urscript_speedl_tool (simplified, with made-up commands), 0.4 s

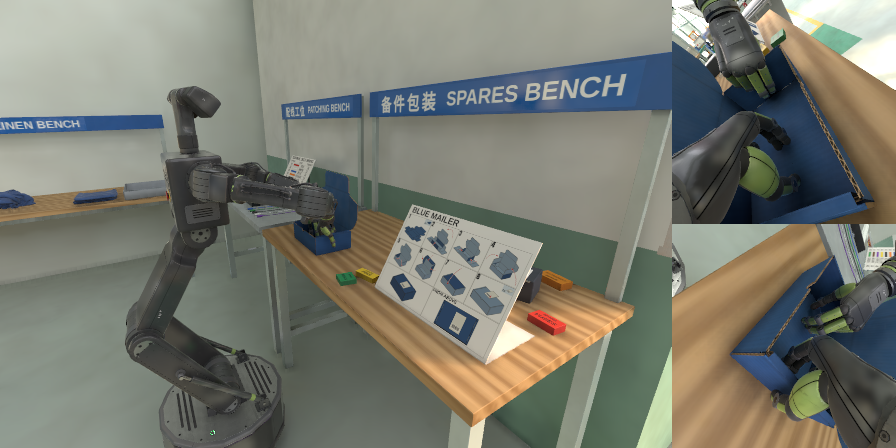R -33 509 1292, 39 92 -2, -45 21 87, 18, tips 15 30 123, 23 64 125, 6 62 124, -10 41 62, -22 40 56. L -113 524 1447, 2 100 -3, -54 3 84, 43, tips 15 -19 124, 24 -76 125, 6 -76 125, -10 -40 66, -21 -39 60. Base. Camera 543, -1 31 95, 100 3 0

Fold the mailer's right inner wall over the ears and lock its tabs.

right: speedl(in_tool([0.003, -0.009, 0.012, 0.12, -0.03, -0.04]), a=5)
right: rq_move(255)
right: set_thumb([0.003, 0.020, -0.006])
right: set_index([-0.002, -0.012, -0.001])
right: set_middle([-0.003, -0.017, -0.004])
right: set_ring([0.000, 0.000, -0.002])
right: set_little([0.000, 0.000, 0.000])
left: speedl(in_tool([0.000, 0.000, 0.000, 0.00, 0.00, 0.00]), a=5)
left: rq_move(132)
left: set_thumb([-0.001, 0.002, -0.001])
left: set_index([0.000, 0.000, 0.000])
left: set_middle([0.000, 0.000, 0.000])
left: set_ring([0.000, 0.000, 0.000])
left: set_little([0.000, 0.000, 0.000])
set_base([0.000, 0.000, 0.000])
